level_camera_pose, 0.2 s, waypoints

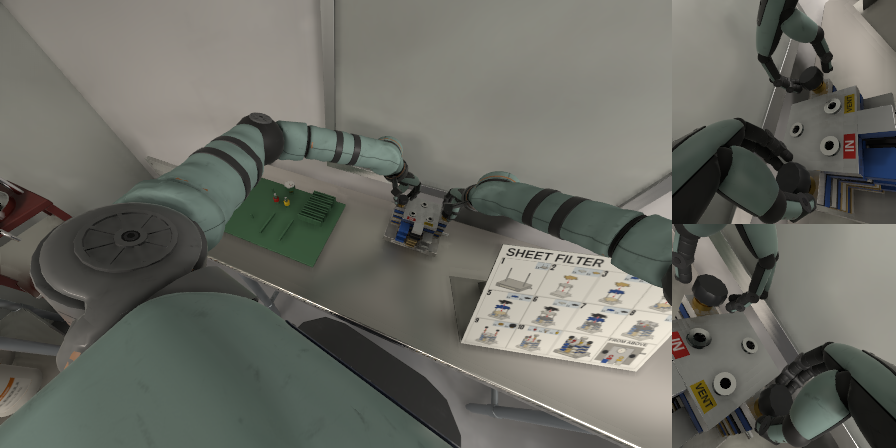R 332 516 421, 2 100 -1, 12 1 99, 35, tips 13 17 104, 18 64 105, 3 64 105. L 210 516 475, -1 100 0, -93 -1 -37, 38, tips 15 -14 105, 18 -65 106, 3 -64 105. Base. Head 33 54. Camera 673, 0 81 59, 100 0 0
R583629355502600499512501599035t500500500i500500500m500500500 L553629369499600500407499463038t500500500i500500500m500500500 B500500500 E500500

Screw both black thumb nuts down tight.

R583629355501600499477501597038t499498500 L553629369500600500427500432040t500501500i500499500m500499500
